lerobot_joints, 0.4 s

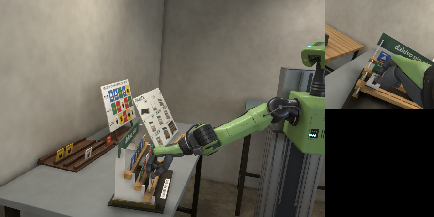R joints 28 58 90 -106 76, 458 -643 102, 9 -30 -95, -13 -95 29, 0, tips 20 49 122, 21 61 125, 5 35 76, -9 33 67. Torso joints 543. Base. Camera 1341 -530 552, -97 -11 -23, -13 99 7
{"j1.pos": 27.5, "j2.pos": 57.7, "j3.pos": 89.7, "j4.pos": -105.5, "j5.pos": 75.8, "grip.pos": 0, "thumb_x.pos": 19.7, "thumb_y.pos": 48.7, "thumb_z.pos": 121.7, "index_x.pos": 21.0, "index_y.pos": 60.6, "index_z.pos": 125.4, "middle_x.pos": 5.3, "middle_y.pos": 34.7, "middle_z.pos": 76.2, "ring_x.pos": -9.4, "ring_y.pos": 33.0, "ring_z.pos": 67.3, "t1.pos": 543.0, "forward.pos": 0.0, "left.pos": 0.0, "turn_left.pos": 0.0}

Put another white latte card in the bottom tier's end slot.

{"j1.pos": 26.9, "j2.pos": 57.6, "j3.pos": 89.6, "j4.pos": -105.2, "j5.pos": 76.3, "grip.pos": 0, "thumb_x.pos": 20.2, "thumb_y.pos": 54.8, "thumb_z.pos": 119.2, "index_x.pos": 20.9, "index_y.pos": 52.9, "index_z.pos": 122.9, "middle_x.pos": 5.3, "middle_y.pos": 33.9, "middle_z.pos": 77.0, "ring_x.pos": -9.2, "ring_y.pos": 32.3, "ring_z.pos": 66.6, "t1.pos": 543.0, "forward.pos": 0.0, "left.pos": 0.0, "turn_left.pos": 0.0}
